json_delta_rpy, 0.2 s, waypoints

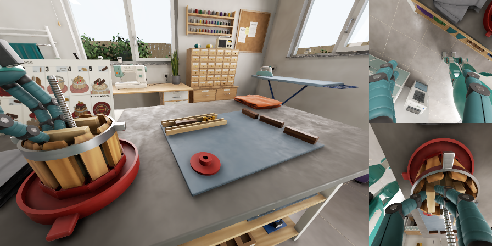R 484 -7 960, -16 -26 -95, 90 -44 -4, 12, tips 0 -15 145, 12 15 146, -12 15 146. L 275 391 1181, 0 0 -100, 0 -100 0, 126, tips 0 75 145, 12 -74 147, -12 -74 147. Base. Head -42 26. Camera 176 -62 1071, 67 -61 -44, -67 -74 0

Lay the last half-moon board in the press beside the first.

{"right": {"position": {"x": 0.0, "y": -0.1, "z": 0.3}, "grip": 0.00, "thumb": {"thumb_x": 0.0, "thumb_y": 9.0, "thumb_z": -4.0}, "index": {"index_x": 0.0, "index_y": -7.0, "index_z": -3.0}, "middle": {"middle_x": 0.0, "middle_y": -7.0, "middle_z": -3.0}}, "left": {"position": {"x": -0.1, "y": 0.1, "z": 0.2}}, "base": {"forward": 0.0, "left": 0.1, "turn_left": 0.0}, "head": {"pan": 0.1, "tilt": 0.0}}
